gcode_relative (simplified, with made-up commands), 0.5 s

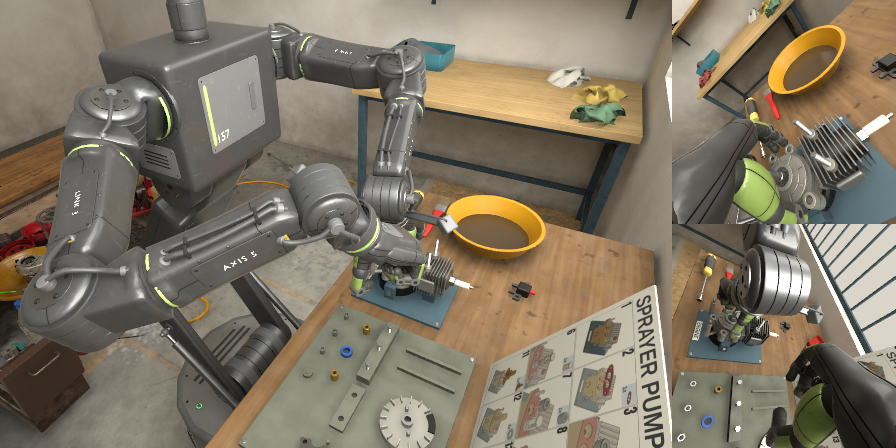R 492 -170 1021, -2 0 -100, 50 86 -1, 21, tips 16 22 107, 17 72 108, 6 44 75, -10 40 66, -21 39 59. L 454 36 906, -4 0 -100, -1 -100 0, 78, tips 15 -1 124, 24 -93 126, 6 -93 126, -10 -41 62, -22 -40 57. Base. Camera 661 -599 1476, -40 69 -60, 87 49 -2

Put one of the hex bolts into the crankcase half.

T1 G91 G1 X0.0 Y0.0 Z0.0 A0.0 B0.0 C0.0 S21.4
T2 G91 G1 X-0.1 Y0.1 Z10.1 A0.0 B0.0 C0.0 S76.5
T2 M100 (ring) 0.0 0.0 1.7
T2 M100 (little) -0.4 -0.1 1.4
